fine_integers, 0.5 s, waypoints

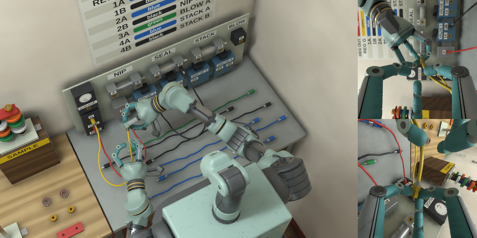R 590 55 218, 26 75 -61, 42 48 77, 10, tips 0 -18 133, 7 8 132, -6 7 131. L 506 71 229, 95 -32 6, -11 -48 -87, 29, tips 0 23 132, 19 -11 132, -19 -11 132. Base. Camera -295 292 1761, 45 -23 -86, -47 -88 -1
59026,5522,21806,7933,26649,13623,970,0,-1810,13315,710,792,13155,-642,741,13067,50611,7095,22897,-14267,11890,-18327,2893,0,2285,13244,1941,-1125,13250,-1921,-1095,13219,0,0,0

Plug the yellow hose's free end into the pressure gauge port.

59075,5491,21800,7938,26651,13628,0,0,-906,12868,209,175,12640,-236,32,12644,56872,5442,21691,-14729,11404,-18483,2886,0,2256,13295,1969,-1131,13264,-1943,-1111,13233,-4,-3,-4
